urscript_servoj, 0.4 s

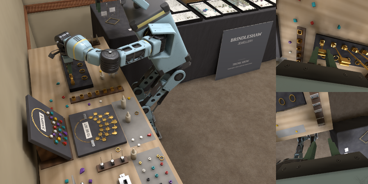R joints 152 70 -92 127 -62 105 -128, 350 -310 279, 1 1 -100, 15 -99 -1, 40. L joints 122 34 -89 83 92 -94 58, 582 203 144, 1 0 -100, 16 -99 0, 24. Torso joints 396. Base. Camera 439 1396 1033, -17 -71 -68, -98 21 2
servoj([2.6560, 1.2190, -1.6130, 2.2159, -1.0803, 1.8399, -2.2283]) # right
rq_move(163) # right
servoj([2.1248, 0.5973, -1.5458, 1.4518, 1.6130, -1.6389, 1.0203]) # left
rq_move(200) # left
set_torso([0.396])
set_base([0.000, 0.000, 0.0000])

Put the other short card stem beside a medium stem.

servoj([2.6552, 1.2172, -1.6135, 2.2141, -1.0810, 1.8395, -2.2288]) # right
servoj([2.0966, 0.5956, -1.5527, 1.4467, 1.5912, -1.6152, 1.0151]) # left
rq_move(254) # left
set_base([0.000, 0.000, 0.0002])
